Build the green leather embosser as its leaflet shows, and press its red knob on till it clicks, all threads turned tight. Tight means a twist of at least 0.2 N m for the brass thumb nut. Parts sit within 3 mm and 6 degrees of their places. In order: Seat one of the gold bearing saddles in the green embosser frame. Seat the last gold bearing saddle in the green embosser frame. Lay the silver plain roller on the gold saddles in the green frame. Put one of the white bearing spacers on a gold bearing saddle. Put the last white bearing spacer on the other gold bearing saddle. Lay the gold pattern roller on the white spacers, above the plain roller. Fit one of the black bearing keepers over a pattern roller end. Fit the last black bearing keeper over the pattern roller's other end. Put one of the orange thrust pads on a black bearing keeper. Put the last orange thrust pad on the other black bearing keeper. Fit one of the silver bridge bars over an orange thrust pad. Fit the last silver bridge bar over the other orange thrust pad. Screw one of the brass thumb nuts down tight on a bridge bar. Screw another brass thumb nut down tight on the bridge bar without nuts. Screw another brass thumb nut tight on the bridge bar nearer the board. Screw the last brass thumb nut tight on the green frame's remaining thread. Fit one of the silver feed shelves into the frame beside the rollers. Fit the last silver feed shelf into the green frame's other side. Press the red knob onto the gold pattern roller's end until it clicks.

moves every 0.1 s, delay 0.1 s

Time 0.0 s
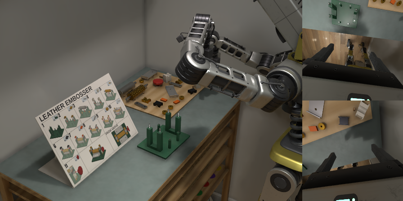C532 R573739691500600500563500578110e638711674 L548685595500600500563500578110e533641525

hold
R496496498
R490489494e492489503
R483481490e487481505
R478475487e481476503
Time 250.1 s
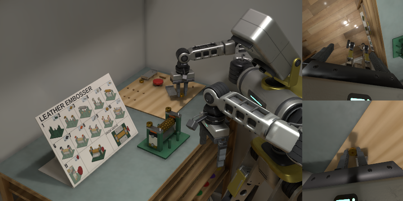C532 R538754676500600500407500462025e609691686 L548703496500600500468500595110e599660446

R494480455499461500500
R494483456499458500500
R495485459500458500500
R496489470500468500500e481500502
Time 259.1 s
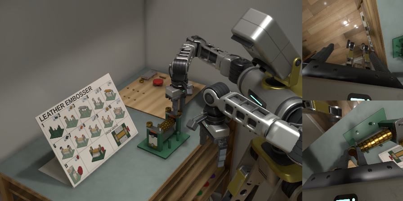C532 R530735606500600500408500460025e551688675 L548703496500600500468500595110e599659446

R499502500500559500500e500497500 Le500500501
R499502500500558500500
R499502500500559500500
R499502500500559500500
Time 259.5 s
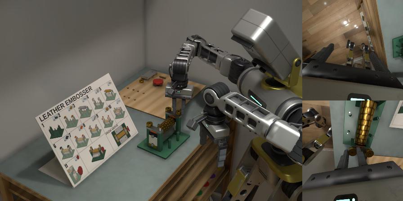C532 R530735606500600500411500545025e551687675 L548703496500600500468500595110e599659446

R499502500500559500500
R499501500500559500500
R499501500500559500500
R499501500500559500500e501498500
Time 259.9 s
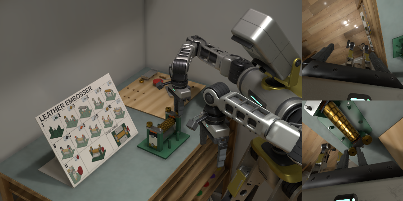C532 R530735606500600500478500598025e551687675 L548703496500600500468500595110e599659446

R499501500500559500500
R499501500500559500500
R499501500500559500500
R499501500500559500500
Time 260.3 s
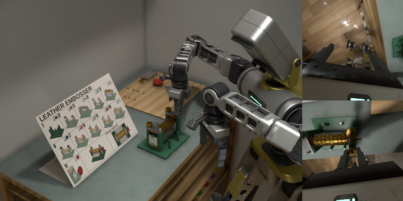C532 R530735606500600500561500579025e551687675 L548703496500600500468500595110e599659446

R499501500500559500500
R499501500500555500500e501497500
R499501500500534500500
R499501500500512500500
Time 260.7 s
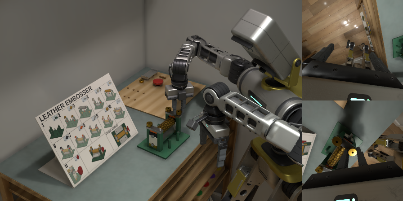C532 R530735606500600500599500510025e551686675 L548703496500600500468500595110e599659446

hold
hold
R499501500500501500510
R499501500500501500509
